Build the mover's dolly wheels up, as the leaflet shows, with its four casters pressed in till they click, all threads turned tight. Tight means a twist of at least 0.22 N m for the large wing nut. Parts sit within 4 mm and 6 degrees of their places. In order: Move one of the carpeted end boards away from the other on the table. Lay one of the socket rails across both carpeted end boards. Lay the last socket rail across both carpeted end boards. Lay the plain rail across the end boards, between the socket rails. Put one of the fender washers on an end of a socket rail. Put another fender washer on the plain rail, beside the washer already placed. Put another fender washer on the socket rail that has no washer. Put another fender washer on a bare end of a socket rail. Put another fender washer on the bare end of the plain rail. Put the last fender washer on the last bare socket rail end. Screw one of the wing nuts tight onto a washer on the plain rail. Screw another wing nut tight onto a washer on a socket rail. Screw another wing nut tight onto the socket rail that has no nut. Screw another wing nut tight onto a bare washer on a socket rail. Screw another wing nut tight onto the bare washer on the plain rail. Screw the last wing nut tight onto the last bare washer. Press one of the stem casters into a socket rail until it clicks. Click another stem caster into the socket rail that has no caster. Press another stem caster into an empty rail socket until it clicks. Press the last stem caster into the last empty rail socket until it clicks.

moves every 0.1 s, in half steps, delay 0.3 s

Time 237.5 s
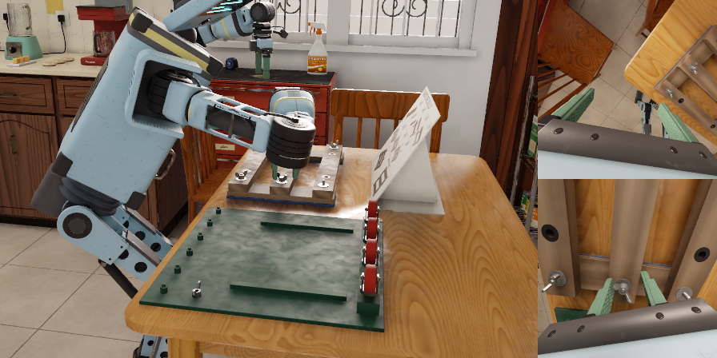C519 R512632631499600500598501521046e513583554 L495582769500600500524500403110e428554797

R530500468501478498500
R517500460499478498500
R500500458500478500500
R482500466500478500500
R467502479500478500500
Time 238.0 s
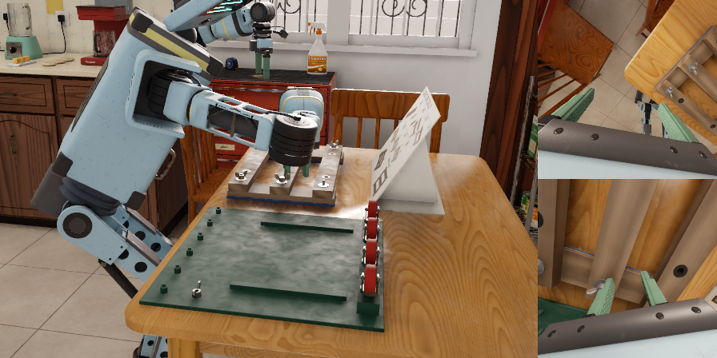C519 R520632630499600500591501541046e513583554 L495582769501600500524500403110e428554797

R459502495500478500500
R454502513498476501500
R457500531498476501500
R467500545500478500500e526504545
R481500549501478502500e527502548
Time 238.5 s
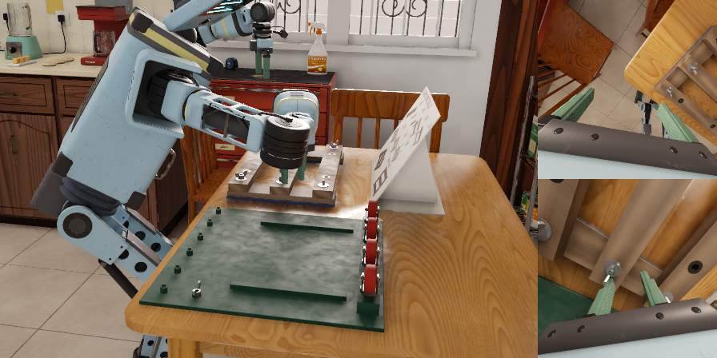C519 R516632624500600500581500558045e509582547 L495582769501600500524500403110e428554797

R503500545500478500500e524500545
R512500534500482500500
R509500518502490499500
hold
hold
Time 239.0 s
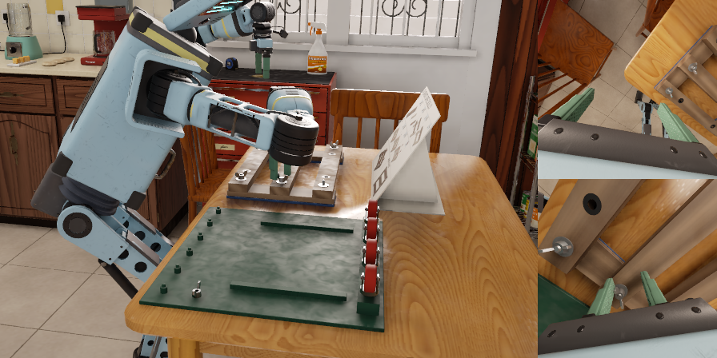C519 R509632634500600499567501574046e515583558 L495582769500600500524500403110e428554797

R519500501500492500500
R535500500500482500500
R543500490500478500500
R537500477500478500500
R523500466500476500500
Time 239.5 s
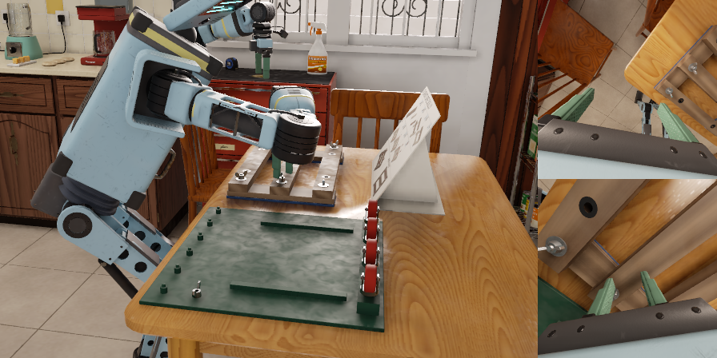C519 R512632636500600500561500579046e515583560 L495582769501600500524500403110e428554797

R505500461500476500500
R484502465500478500500
R467502472500478500500
R454502486500478500500
R448500501498478501500
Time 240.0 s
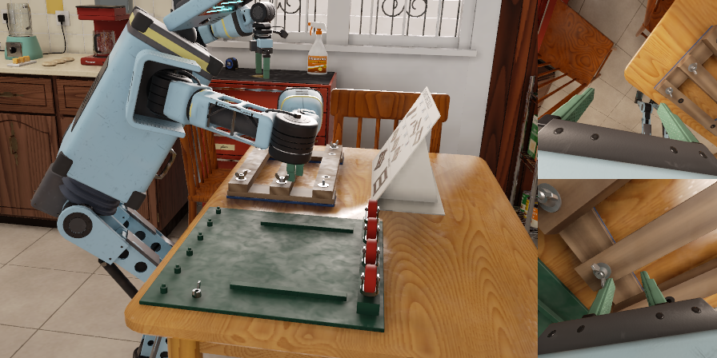C519 R519632630499600500543500590045e513581553 L495582769501600500524500403110e428554797

R449500519498476501500
R460502526500478500500
R492502502500488500500e502494499
R521500473
R525500472
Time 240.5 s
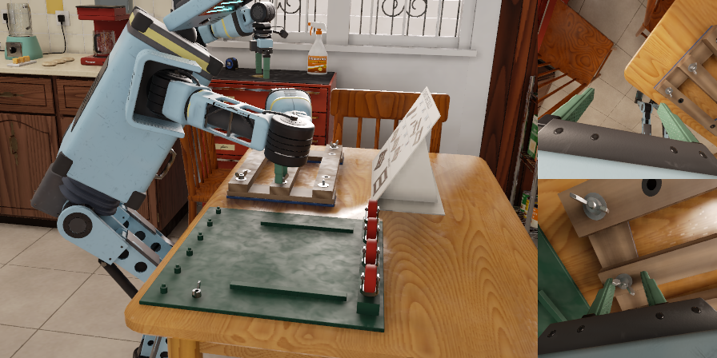C519 R508632628500600500524500597046e512582552 L495582769500600500524500403110e428554797

R515500487
hold
R502500499
hold
hold
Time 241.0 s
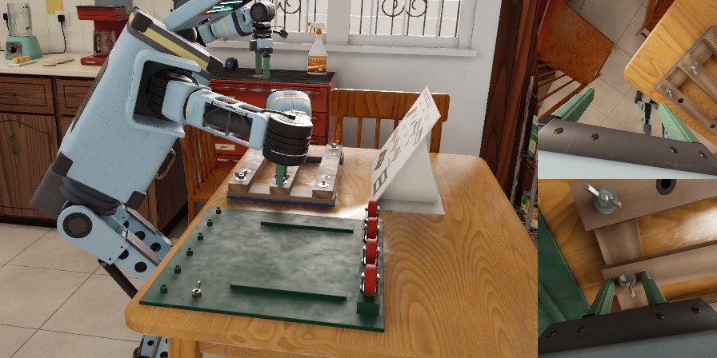C519 R509633625500600500518500598046e510581549 L495582769501600500524500403110e428554797

R500500500500500500462
hold
hold
hold
hold
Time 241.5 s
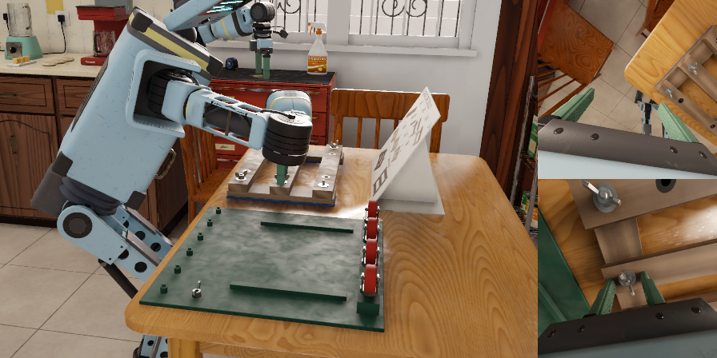C519 R510633625500600500518500598036e510581549 L495582769501600500524500403110e428554797

hold
R500500500500504500500
R500500500500534500500
R500500500500568500500
R500500500500592500500
R500500500500606500500
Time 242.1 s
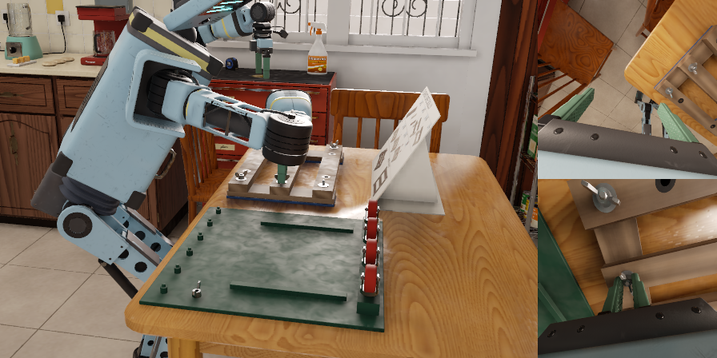C519 R510633625500600500520500598016e510581549 L495582769501600500524500403110e428554797

R500500500500612500500e500504500
R501500502500612500500
R501500502500612500500
R501500502500614500500
R501500502500612500500e498506501
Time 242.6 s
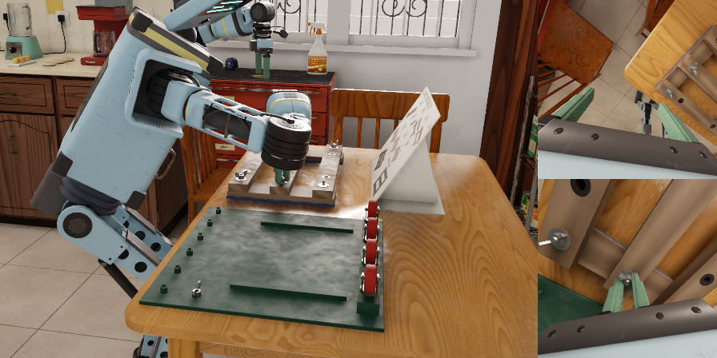C519 R510633625500600500586500551016e509583549 L495582769501600500524500403110e428554797

R502500501500610500500
R502500501500606500500
R502500501500598500500
R502500501500588500500
R502500499499580498500e500502500
